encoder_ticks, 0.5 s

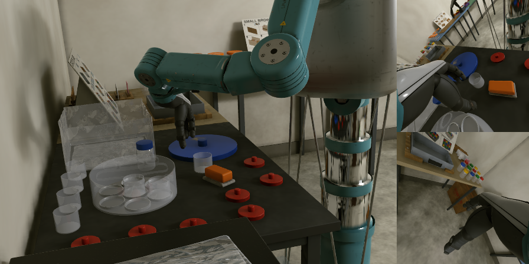R joints -22 44 23 112 49 -59 0, 356 -466 941, 0 0 -100, 100 0 0, 96, tips 15 -12 123, 21 106 124, 4 106 125. L joints -15 44 15 103 82 -83 -67, 289 379 912, -10 -3 -99, -41 91 1, 62, tips 15 -8 124, 24 -85 125, 6 -85 125. Torso joints 425. Base. Camera -342 1220 1262, 55 -78 -31, -83 -56 -6
1793,2551,2311,3321,2602,1375,2048,96,15,-12,123,21,106,124,4,106,125,1880,2550,2223,3214,2981,1103,1280,62,15,-8,124,24,-85,125,6,-85,125,425,0,0,2048

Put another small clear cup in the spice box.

1793,2551,2311,3321,2602,1375,2048,96,15,-12,123,21,106,124,4,106,125,1838,2474,2158,3326,2853,1208,1331,62,15,-8,124,24,-85,125,6,-85,125,425,0,0,2048
